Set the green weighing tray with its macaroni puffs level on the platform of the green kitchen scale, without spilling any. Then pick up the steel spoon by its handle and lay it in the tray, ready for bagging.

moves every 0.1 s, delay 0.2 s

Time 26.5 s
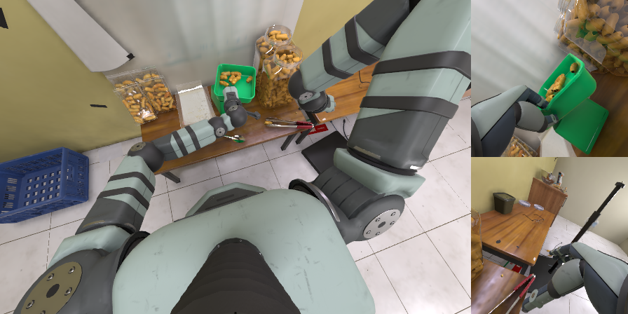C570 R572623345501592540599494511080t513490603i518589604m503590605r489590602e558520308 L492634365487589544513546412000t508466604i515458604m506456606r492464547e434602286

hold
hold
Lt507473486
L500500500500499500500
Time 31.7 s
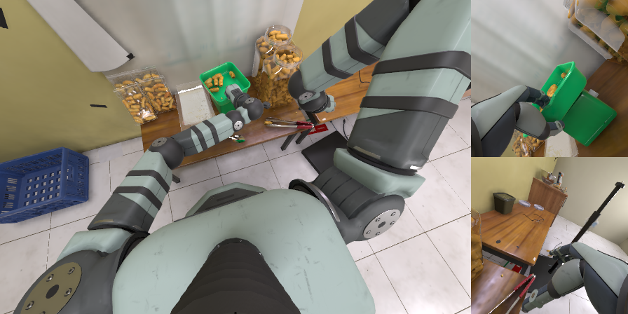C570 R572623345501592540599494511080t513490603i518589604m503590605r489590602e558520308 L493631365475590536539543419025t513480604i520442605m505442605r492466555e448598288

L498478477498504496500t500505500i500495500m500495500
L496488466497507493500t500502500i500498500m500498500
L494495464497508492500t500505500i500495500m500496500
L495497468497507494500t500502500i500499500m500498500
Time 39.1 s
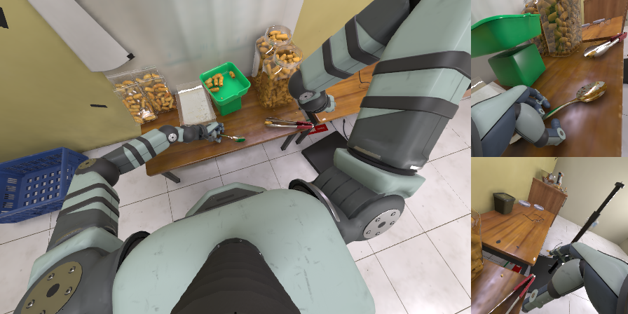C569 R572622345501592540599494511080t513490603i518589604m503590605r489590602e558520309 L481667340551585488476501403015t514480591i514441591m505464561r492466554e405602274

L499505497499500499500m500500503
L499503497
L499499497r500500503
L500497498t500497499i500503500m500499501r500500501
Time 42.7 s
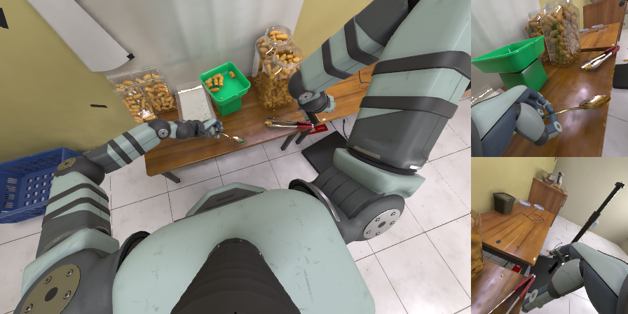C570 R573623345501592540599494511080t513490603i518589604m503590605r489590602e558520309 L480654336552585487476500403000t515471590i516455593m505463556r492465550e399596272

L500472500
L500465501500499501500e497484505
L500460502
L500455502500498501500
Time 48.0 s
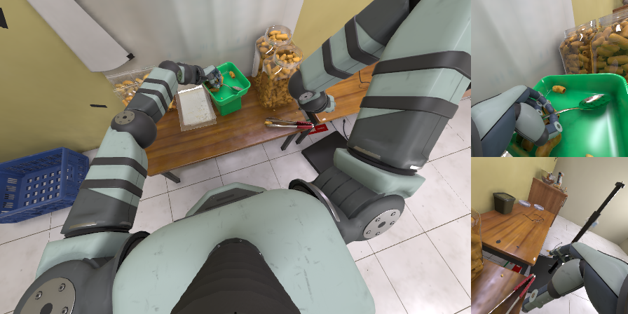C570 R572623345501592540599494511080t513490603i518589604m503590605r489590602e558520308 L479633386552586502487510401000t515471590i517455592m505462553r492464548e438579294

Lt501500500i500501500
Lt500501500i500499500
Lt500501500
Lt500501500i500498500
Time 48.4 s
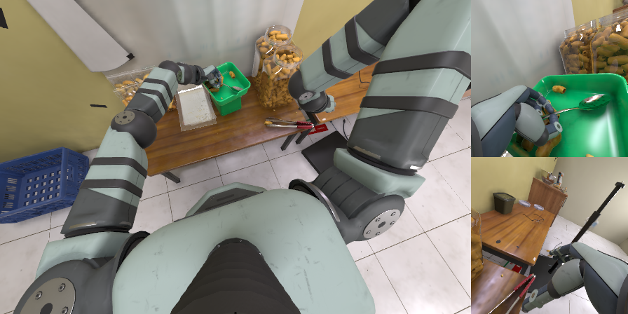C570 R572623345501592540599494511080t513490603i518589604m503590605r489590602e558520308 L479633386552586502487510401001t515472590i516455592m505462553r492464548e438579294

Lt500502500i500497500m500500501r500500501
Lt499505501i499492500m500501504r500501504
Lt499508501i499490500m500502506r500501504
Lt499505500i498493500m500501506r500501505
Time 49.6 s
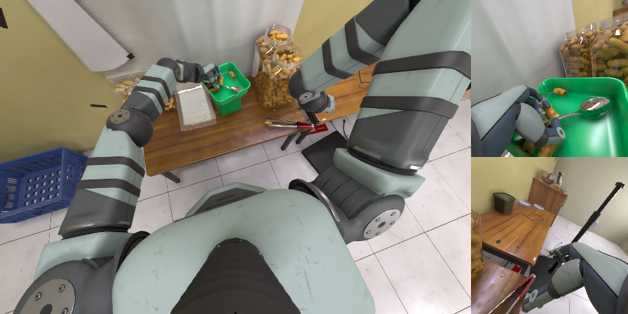C570 R572623345501592540599494511080t513490603i518589604m503590605r489590602e558520308 L479628386552586502487510401014t514480591i514442592m505463562r492466555e435576294

L498470480t499505500i499495500e464495493
L495473470t500501500i500499500e454498489
L494478459t500503500i500497500e451502484
L495484451t500501499e452507478
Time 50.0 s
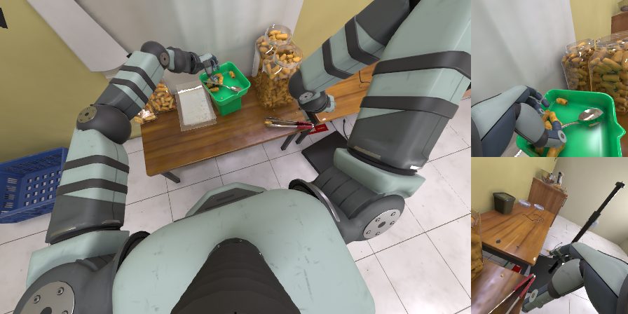C570 R572623345501592540599494511080t513490603i518589604m503590605r489590602e558520308 L478615379551586503488510401021t514484591i513437592m505463562r492466555e421572291

L495488449t498505500i499495500
L496489452t500501500i500499500
L496490458t499503500i500497499
L496492464t500502500
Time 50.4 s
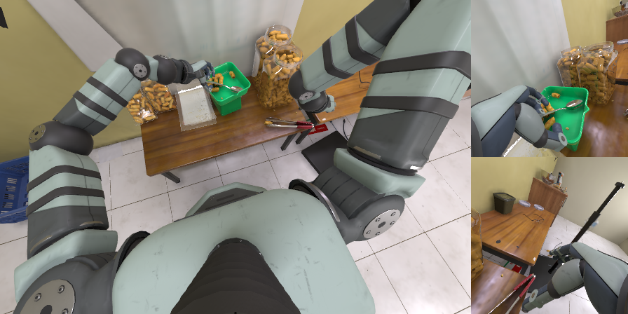C570 R573622345501592540599494511080t513490603i518589604m503590605r489590602e558520308 L476609359552586503488511401026t513487591i513434592m505463562r492466555e402574281

L497493471t500505501i499495501
L498494477t500507505i499493505
L499496486t500507506i500493507
Lt500504504i500496505e498504498
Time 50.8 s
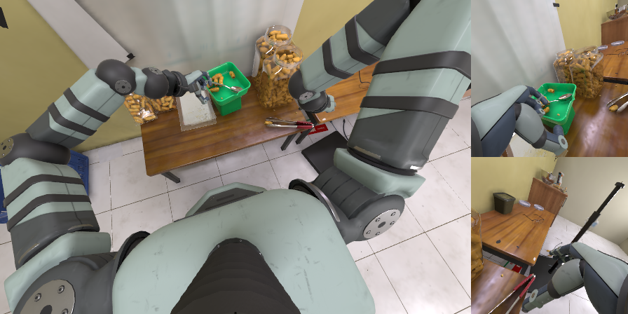C570 R573622345501592540599494511080t513490603i518589604m503590605r489590602e558520308 L474606346552586503488511401033t513492593i513429594m505463562r492466555e395573275

Lt500503502
hold
Lt500501501
hold
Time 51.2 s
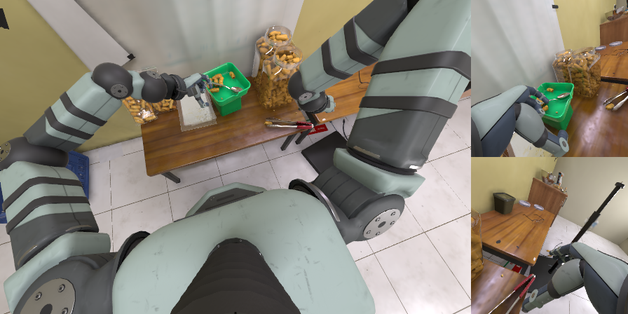C570 R573623345501592540599494511080t513490603i518589604m503590605r489590602e558520309 L474606345552586502487510401040t513497597i513425599m505463562r492466555e394574275

L501500500
L501500501
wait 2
L500499499
hold
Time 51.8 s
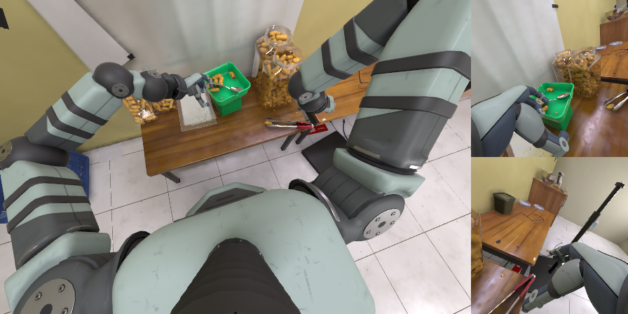C570 R573623345501592540599494511080t513490603i518589604m503590605r489590602e558520309 L475607345552586502487510401040t513497598i513425599m505463562r492466555e395574275

hold
hold
hold
hold
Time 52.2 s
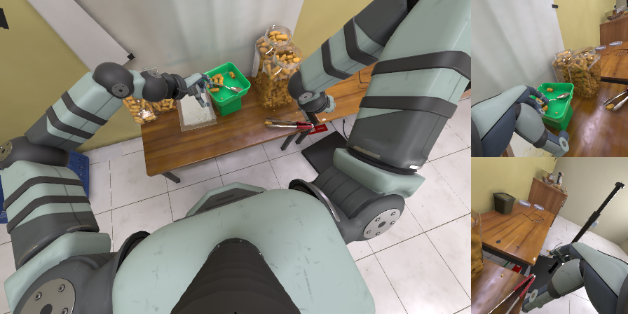C570 R573623345501592540599494511080t513490603i518589604m503590605r489590602e558520309 L475606345552586502487510401040t513497598i513425599m505463562r492466555e395574275

hold
hold
hold
hold
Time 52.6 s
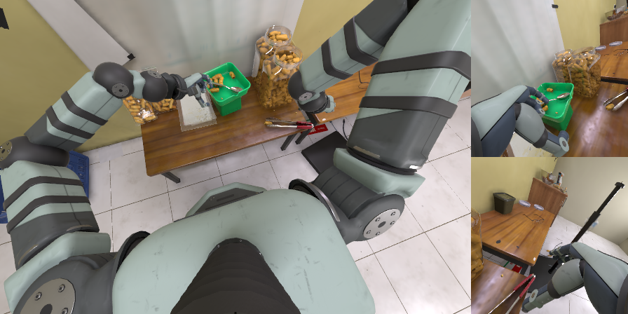C570 R573623345501592540599494511080t513490603i518589604m503590605r489590602e558520309 L475606345552586502487510401040t513497598i513425599m505463562r492466555e395574275

done
